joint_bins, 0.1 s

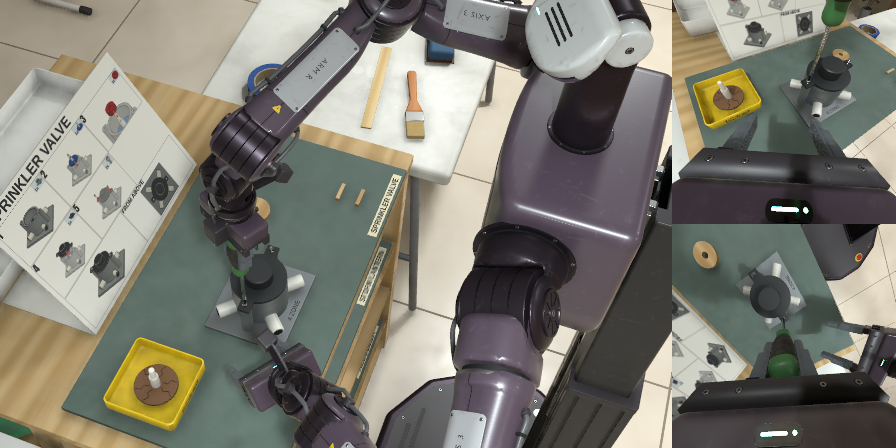R joints 107 -11 -111 67 -72 24 108, 493 116 253, 1 3 -100, -88 47 0, 29. L joints -27 76 -17 125 -7 -15 -124, 423 218 130, 63 -43 -65, -57 -82 0, 76. Torso joints 818. Base. Camera 91 801 1434, 19 -55 -81, -94 -35 1

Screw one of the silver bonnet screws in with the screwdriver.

132 127 122 130 135 135 97 1 128 127 128 128 128 128 128 175 128 128 128 128
